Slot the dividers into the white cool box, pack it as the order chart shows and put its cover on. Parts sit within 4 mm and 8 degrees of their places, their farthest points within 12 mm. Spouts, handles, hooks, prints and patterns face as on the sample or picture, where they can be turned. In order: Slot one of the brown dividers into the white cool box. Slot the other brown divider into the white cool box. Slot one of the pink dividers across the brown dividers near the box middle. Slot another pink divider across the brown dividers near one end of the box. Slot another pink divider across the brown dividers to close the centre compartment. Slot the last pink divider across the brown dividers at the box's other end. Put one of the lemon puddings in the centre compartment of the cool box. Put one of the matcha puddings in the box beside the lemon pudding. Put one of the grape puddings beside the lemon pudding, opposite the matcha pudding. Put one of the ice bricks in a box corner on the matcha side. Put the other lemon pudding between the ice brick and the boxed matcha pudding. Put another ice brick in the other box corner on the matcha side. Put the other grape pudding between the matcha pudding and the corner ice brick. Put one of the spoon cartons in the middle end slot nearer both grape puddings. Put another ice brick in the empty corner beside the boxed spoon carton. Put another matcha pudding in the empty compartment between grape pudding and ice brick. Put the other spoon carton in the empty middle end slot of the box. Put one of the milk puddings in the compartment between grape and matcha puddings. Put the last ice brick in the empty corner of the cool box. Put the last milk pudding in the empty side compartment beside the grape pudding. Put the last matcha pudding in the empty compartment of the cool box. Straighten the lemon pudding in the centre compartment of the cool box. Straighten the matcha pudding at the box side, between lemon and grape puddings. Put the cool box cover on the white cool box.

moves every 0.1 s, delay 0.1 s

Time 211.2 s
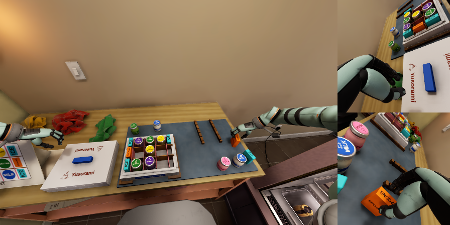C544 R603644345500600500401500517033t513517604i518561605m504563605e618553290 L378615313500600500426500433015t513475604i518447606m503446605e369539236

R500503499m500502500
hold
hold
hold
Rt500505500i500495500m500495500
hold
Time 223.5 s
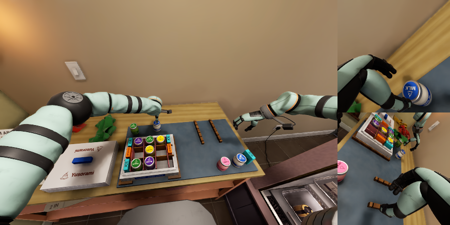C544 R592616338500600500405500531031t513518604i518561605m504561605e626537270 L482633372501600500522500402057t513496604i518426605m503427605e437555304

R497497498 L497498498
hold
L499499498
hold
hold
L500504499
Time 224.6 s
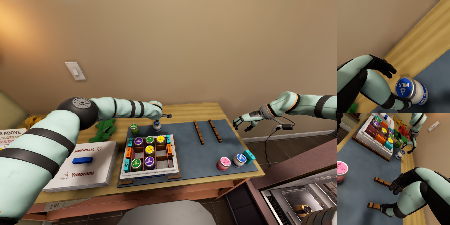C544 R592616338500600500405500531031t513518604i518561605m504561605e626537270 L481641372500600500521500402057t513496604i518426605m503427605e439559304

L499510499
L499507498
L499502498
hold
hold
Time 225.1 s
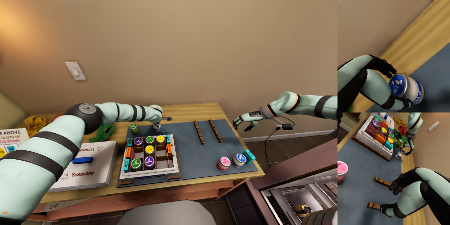C544 R592616338500600500405500531031t513518604i518561605m504561605e626537270 L482646372500600500521500402057t513496604i518426605m503427605e440564303

Lt500494500i500506500m500505500
hold
Lt500494500i500506500m500505500
Lt500495500i500505500m500505500
Lt499500500i500502500m500505500
Li500500501m500502500
Lt500492500i500505500
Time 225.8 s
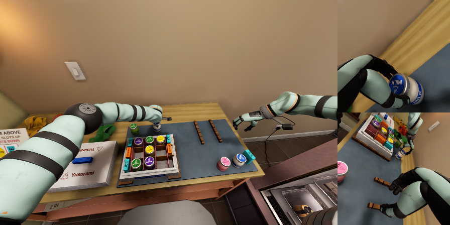C544 R592616338500600500405500531031t513518604i518561605m504561605e626537270 L482646372500600500521500402045t513491604i518433605m503433605e440564303

Lt501482498i500510499m500503499
Lt502476496i500514498m500506499
hold
L499495499t502477495i499516497m501509498
L499489499
L499478498500501500500
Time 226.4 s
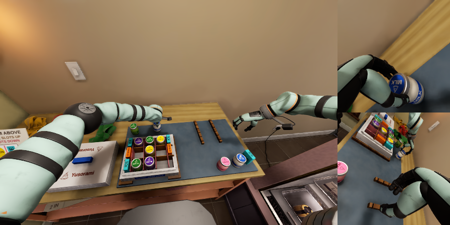C544 R592616338500600500405500531031t513518604i518561605m504561605e626537270 L482645372500600500521500402042t513488605i518433606m503433605e440563303

L498467496500503500500
L496461491500509500500e482469500
L494458485500518500500
L491462480500525500500
L490472478499529500500
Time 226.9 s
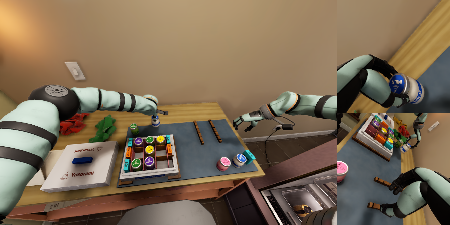C544 R592616337500600500405500531031t513518604i518561605m504561605e626537270 L480627368499600501501501400042t513488605i518433606m504433605e431549303

L490481477499531500500
L490487477500531500500
R499499499 L491491477500531499500
L491494477499531499500
L490496477499530500500
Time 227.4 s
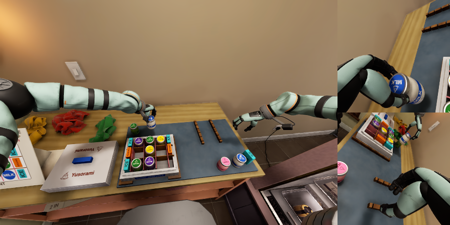C544 R592616338500600500405500531031t513518604i518561605m504561605e627537270 L476619356499600501446500416042t513488605i518433606m504434605e412542296

L490497477499530500500
L490498477500531500500
L491499477500531499500
L491499476499531499500
L490499476499531500500
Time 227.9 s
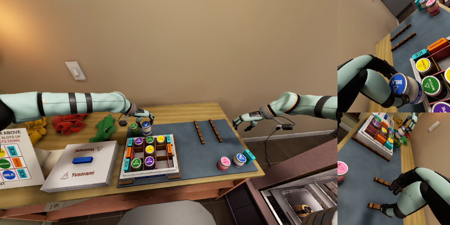C544 R592616338500600500405500531031t513518604i518561605m504561605e627537270 L471618344499600501409500458042t513488605i518433606m504434605e399548290

L490499477500531500500
L491499477500531499500
L491499477499530499500e499510499
L491499477499530500500
L491499477499531500500
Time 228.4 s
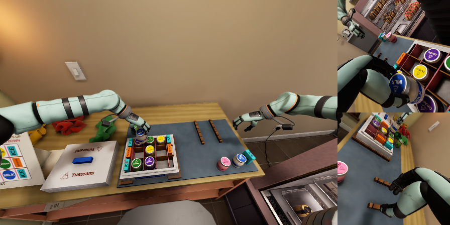C544 R592616338500600500405500531031t513518604i518561605m504561605e627537270 L466618332500600501401500515042t513488605i518433606m504434605e395557287

L491499477499531500500
L491502478500529500500t503477495m500508498
L491508479500527500500
L493513484499521500500
L497515491499511500500e507507505
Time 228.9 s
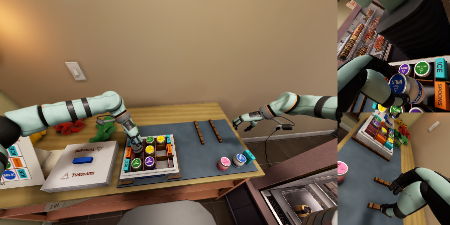C544 R592616338500600500405500531031t513518604i518561605m504561605e627537271 L462622320501600501425500566042t514488605i518433606m503434605e396561288

L499512496500504501500
L499504498
L499499498500500500500
hold
hold
L499503499
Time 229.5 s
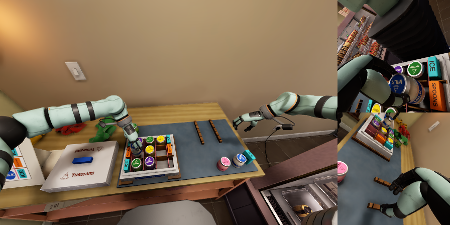C544 R592616338500600500405500531031t513518604i518561605m504561605e627537270 L461625319500600500427500569042t514488605i518433606m503434605e397562288

L499507500
L499509500
L499510499500500500500t500478495
L499512499
L499514498
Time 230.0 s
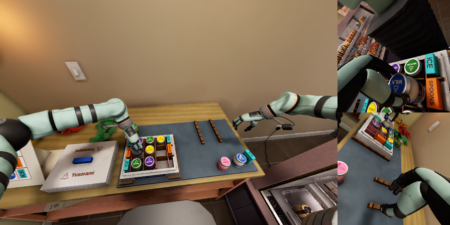C544 R592616338500600500405500531031t513518604i518561605m504561605e627537270 L461630319500600500427500569042t514488605i518433606m503434605e398565288

L500516498
L500516499
L499513499
L499510499
L499507498
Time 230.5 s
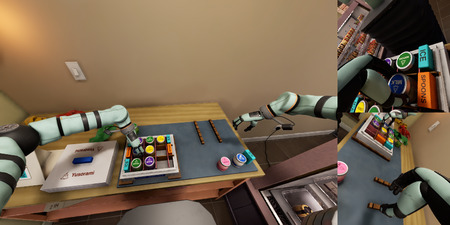C544 R592616338500600500405500531031t513518604i518561605m504561605e627537270 L461639319500600500427500569042t513488604i518434606m503434605e399571288

L499504499
L499501499
L499501499
hold
hold
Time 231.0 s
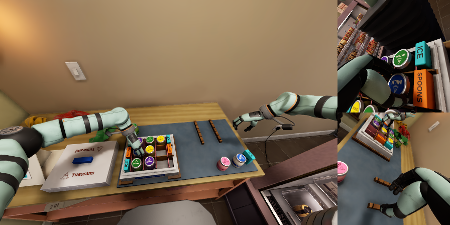C544 R592616338500600500405500531031t513518604i518561605m504561605e627537271 L461642320500600500427500569042t513488604i518434605m503434605e400573288

R502495496500498500500t500498500i500502500m500502500 Lt501483497i500512498m500506499
R505492493500494500500 L499500499t500494500i500504500m500502500
R509493489500489500500 Lt500501500i500499500m500499500
R512495486500486500500 Lt500501500
R514497483500484500500 L499499499t500501500i500498500m500498500
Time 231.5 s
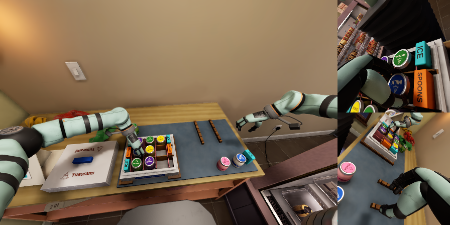C544 R595614334500600500402500520034t513516604i518563605m504563605e627536269 L461642320500600500427500569045t513490604i518432606m503433605e400573288

R515498482500483500500 L499497499t500502500i500498500m500497500
R515501482500482500500 L499490499t500506500i500494500m500494500
R515504482500482499500 L498482499m500494500
R515513482500482499500 L495471499500498500500t500504500m500496500
R514523483499483500500 L490462498500495500500t500501500e487473496
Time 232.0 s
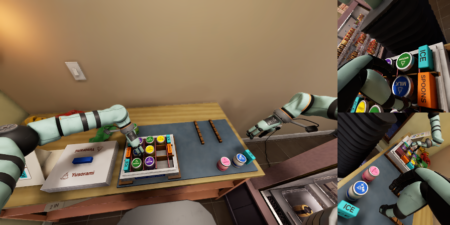C544 R604616325500600501401500487034t513516604i518563605m504563605e628537267 L461636319500600500427500568056t513495604i518427606m503427605e399570288

R510531487499488500500 L479460497500490500500
R506534492500493499500e495511517 L469464497499485500500
R502527495501496499500 L461472497499480499500
R500517497 L455482496499478499500
R499508498 L452489496500477500500
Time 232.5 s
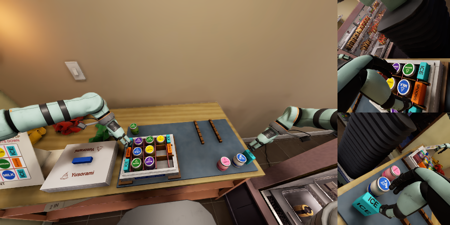C544 R609632320500600500405499470034t513516604i518563605m504563605e626542273 L446618318500600500411500546057t513496604i518426606m503426605e385556278

L452494496500476500500
L453497496500476500500
L454499496500476500500
L453499496500476500500e487489469
L453499496499476501500e491488472
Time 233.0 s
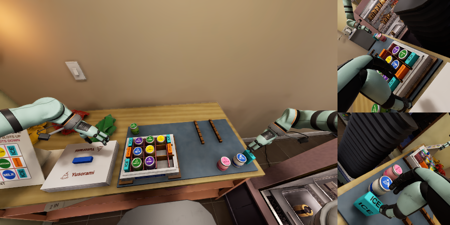C544 R609633320500600500405500470034t513516604i518563605m504563605e626543275 L420616317501600500400501501057t513496604i518426606m503426605e373551257

L453499496499476501500e493489474
L454499497500477500500
L458498497501479500500
L463499496500481501500
L472499497500486501500
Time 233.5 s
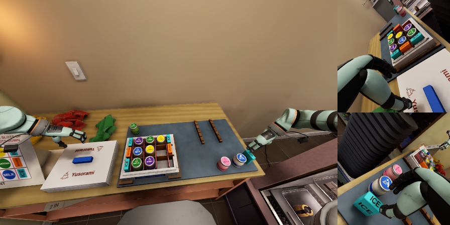C544 R609633321500600500405500470034t513516604i518563605m504563605e627543275 L395616315500600500409500459057t513496604i518426606m503426605e369545242

L482499498500491500500
L492499499500495500500
hold
L500499499
hold
hold
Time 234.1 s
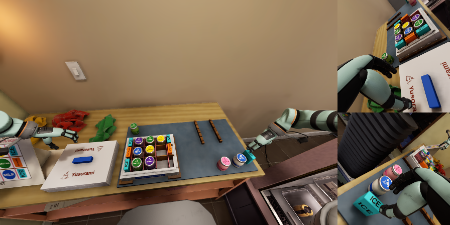C544 R609633321500600500405500470034t513516604i518563605m504563605e626543275 L388616315500600500415500448057t513496604i518426606m503426605e368544238

hold
L501499499
R501498499
hold
L501498499
R500499499
hold
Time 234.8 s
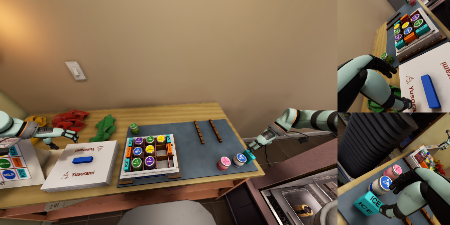C544 R609633321500600500405500470034t513516604i518563605m504563605e627543275 L389616315500600500415500448057t513496604i518426606m503426605e368544238

R500502500
R500507500
R500513500
R500519500
R500520500500501500500
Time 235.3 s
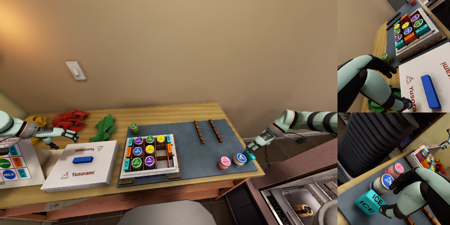C544 R609637321500600500405500470034t513516604i518563605m504563605e626545277 L389616315500600500415500448057t513496604i518426606m503426605e368544238

R500516499
R500512499 L500499499
R500508499
R500504499
hold
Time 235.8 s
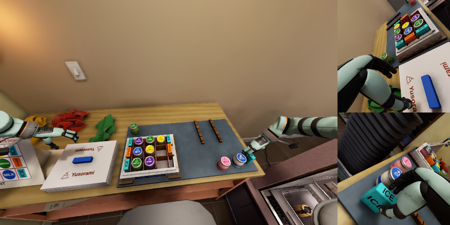C544 R609646321500600500404500471034t513516604i518563605m504563605e625551280 L389616315500600500415500448057t513496604i518426606m503426605e368544238

hold
R500499499
hold
Rt500505500i500495500m500495500
hold
Rt500505500i500495500m500495500
Rt500504500i500495500m500495500
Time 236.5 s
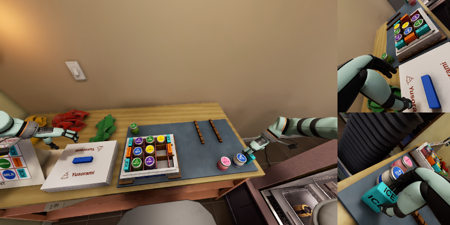C544 R609647321500600500404500471027t513520604i518559605m504559605e624551281 L389616315500600500415500448057t513496604i518426606m503426605e368544238

Rt500504500i500495500m500495500
Rt500504500i500495500m500495500
Rt500504500i500495500m500495500
Rt500499500i499500500
Rt500506499i499497499m500498499
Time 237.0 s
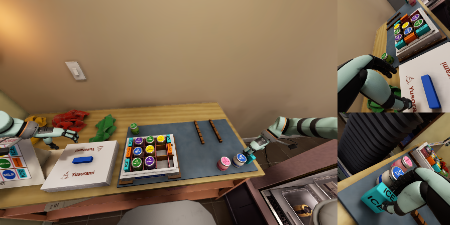C544 R609646321500600500404500471018t513523605i518553606m504553606e625551281 L389616315500600500415500448057t513496604i518426606m503426605e368544238

Rt501513496i499493497m500497498
Rt502518494i500490496m500496497
hold
R500495499t501516495i500489497m500494498
R500488499
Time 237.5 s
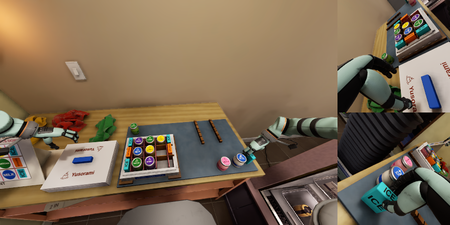C544 R609646321500600500404500471015t513525604i518553605m504553605e624551280 L389616315500600500415500448057t513496604i518426606m503426605e368544238

R499478499
R499467499
R495459498
R487454498
R475459497500501500500
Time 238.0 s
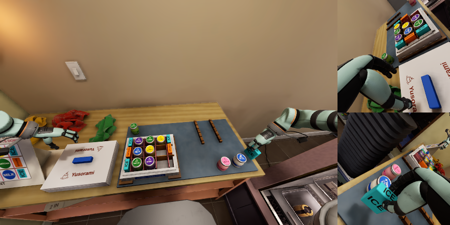C544 R607630321500600500404500471015t513525604i518552605m503553605e627543275 L389616315500600500415500448057t513496604i518426606m503426605e368544238

R462470495499502500500
R453482495499502500500e498489498
R449491495500502501500
R448497495500503501500
R448499494500503501500
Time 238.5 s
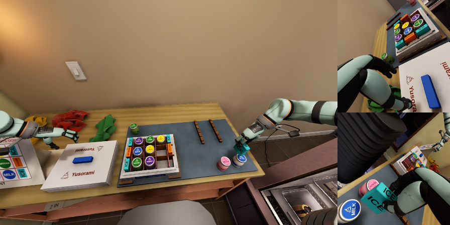C544 R584619319501600500403501474015t513525604i518552605m503553605e627536270 L389616315500600500415500448057t513496604i518426606m503426605e369544238

R447499494500503501500
R447499494500503501500
R447499494500503501500
R448499494
R448499494500502501500e476495532
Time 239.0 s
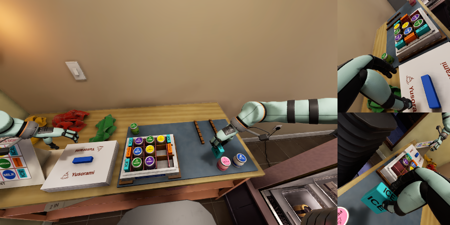C544 R555619316501600500402501480015t513525604i518552605m503553605e622536280 L389616315500600500415500448057t513496604i518426606m503426605e368544238

R447500494500503501500e473494533
R447500495500503501500e468495534
R448499494500503501500e461492534
R448499494500503500500e455490533
R447499494501503501500
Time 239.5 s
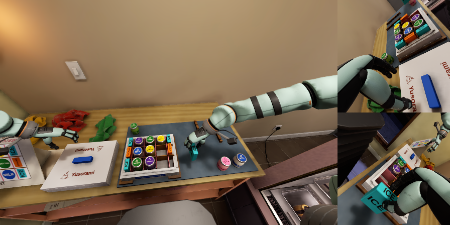C544 R527619313501600499401501485015t513525604i518552605m503553605e606532297 L389616315500600500415500448057t513496604i518426606m503426605e369544238

R451503494501502501500
R458509495500502501500
R471513497
R487516498
R498513498
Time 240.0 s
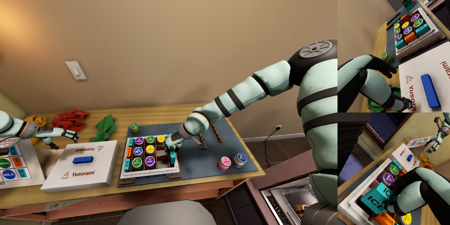C544 R505625311500600499401500488015t513525604i518552605m503553605e578528310 L389616315500600500415500448057t513496604i518426606m503426605e369544238

R502505499
hold
R500499499
hold
hold
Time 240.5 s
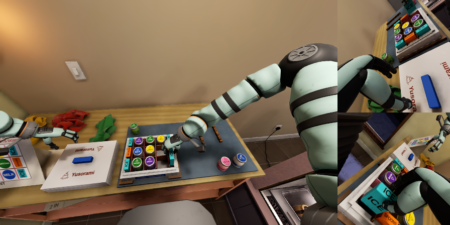C544 R505626311500600500401500488015t513525604i518552605m503553605e577529311 L389616315500600500415500448057t513496604i518426606m503426605e369544238

R502502500499500501500
R503505501498501501500
R503508500
R502510499500500501500
R500512499
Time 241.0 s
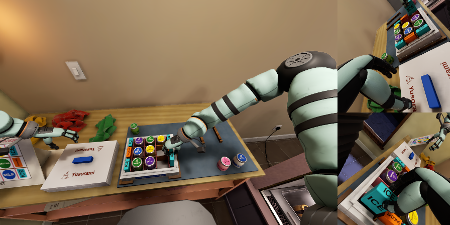C544 R505630311499600498401499489015t513525604i518552605m503553605e578533312 L389616315500600500415500448057t513496604i518426606m503426605e369544238

R500515499500500500500
R501516499
R501516499
R501514498
R502510499
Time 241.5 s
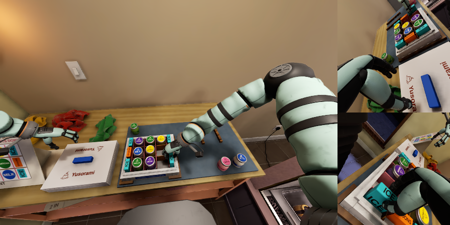C544 R505639311499600497401499489015t513525604i518552605m503553605e576539314 L389616315500600500415500448057t513496604i518426606m503426605e369544238

R501507499
R501505499
R501502499
R501500499
hold
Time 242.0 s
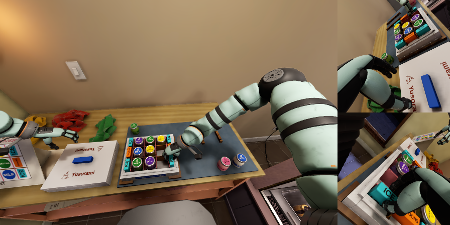C544 R505642311499600498401498488015t513525604i518552605m503553605e575543315 L389616315500600500415500448057t513496604i518426606m503426605e369544238

hold
Rt501508498i499494498m500497499
Rt501500500i500499500m500499500
R501498499t500499500i500501500m500501500
Rt500499500i500502500m500502500
Rt500499500i500503500m500503500
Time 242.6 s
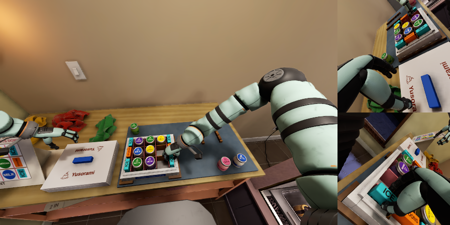C544 R505642311499600498401499489018t513522605i518553606m503554606e575543315 L389616315500600500415500448057t513496604i518426606m503426605e369544238

R501496499t500498500i500503500m500503500
R501489499t500492500i500509500m500509500
R503481498t500487500i500513500m500513500
R515474498501504500500t500484500i500516500m500516500
R529472499501508499500
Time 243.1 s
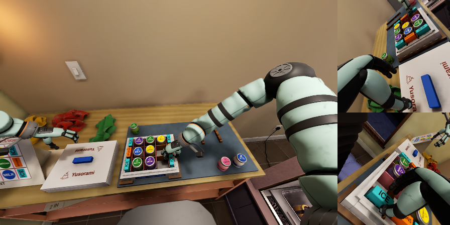C544 R508635311499600498400499491044t513511605i518567606m503567606e578535312 L389616315500600500415500448057t513496604i518426606m503426605e369544238

R541481500500511499500
R550492500500514500500
R554498500500515500500
R555499501500515500500
R555500501500515500500
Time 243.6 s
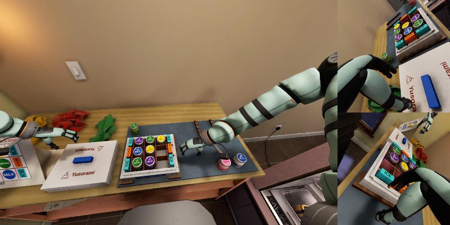C544 R531630312499600499401499514057t513504605i518573606m503574606e593527304 L389616315500600500415500448057t513496604i518426606m503426605e369544238

R554500500500515499500
R554499500499514499500
R553499500499514499500
R554499500500515499500e539513448
R554499501500515500500e535518444
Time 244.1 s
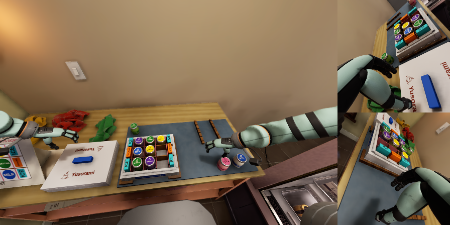C544 R560630313498600499409499541057t513504604i518573606m503574606e619530282 L389616315500600500415500448057t513496604i518426606m503426605e369544238

R554500502500515500500e527517446
R553500501500515499500e517512455
R550499501500514499500e510504465
R544500501501512499500
R531505501501509499500
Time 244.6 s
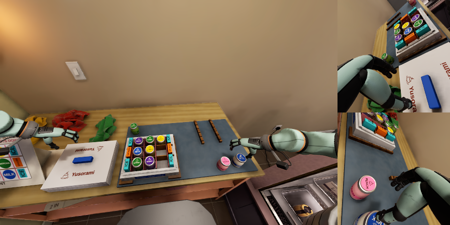C544 R588630314498600499424499564057t513504604i518573606m503574606e632537255 L389616315500600500415500448057t513496604i518426606m503426605e368544239

R517509500500505498500
R507506500
hold
hold
R500499498
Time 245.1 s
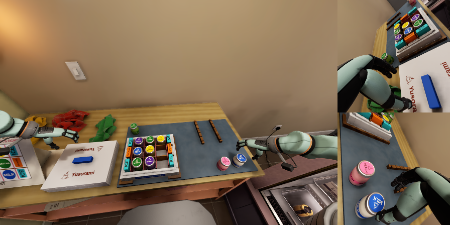C544 R595633315500600499428500569057t513504604i518573606m503574606e632537253 L389616315500600500415500448057t513496604i518426606m503426605e368544238

hold
hold
R499504499
R499510499
R500515499501500500500
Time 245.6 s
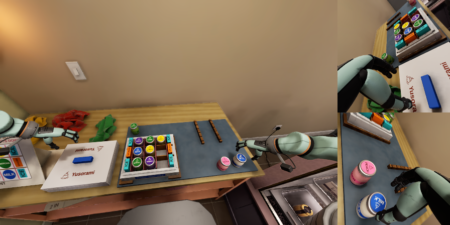C544 R595635314500600500428500569057t513504604i518573606m503574606e632537254 L389616315500600500415500448057t513496604i518426606m503426605e368544239

R500518499
R500517499
R500513499
R500509499
R500506498
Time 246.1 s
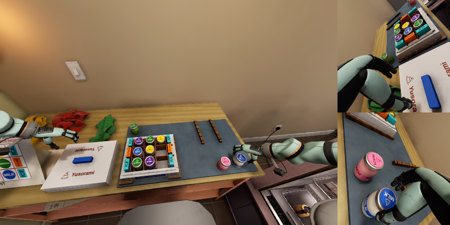C544 R595644314500600500428500569057t513504604i518573606m503574606e632542260 L389616315500600500415500448057t513496604i518426606m503426605e368544238

R500503498
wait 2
Rt500503500i500498500m500497500
Rt500505500i500496500m500495500
Rt500505500m500495500
Rt500505500i500496500m500495500
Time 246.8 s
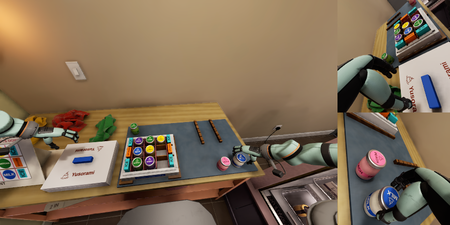C544 R595646314500600500428500569053t513506605i518572606m503571606e632543261 L389616315500600500415500448057t513496604i518426606m503426605e368544239

Rt500505500i500495500m500494500
Rm500499500
Rt500499500i500495500
Rt500505500i500498500m500497499
Rt501514499i499493499m500494499
Rt501523496i499488498m500492498
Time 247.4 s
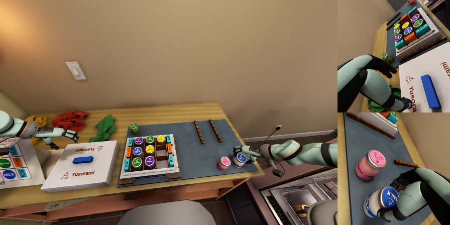C544 R595645314500600500428500569045t513509605i518566606m503567606e632543261 L389616315500600500415500448057t513496604i518426606m503426605e368544239

R500498499t501523495i499487497m500492498
R500491499t501523495i500485497m501490498
R500481500
R500469500
R499459499500500501500
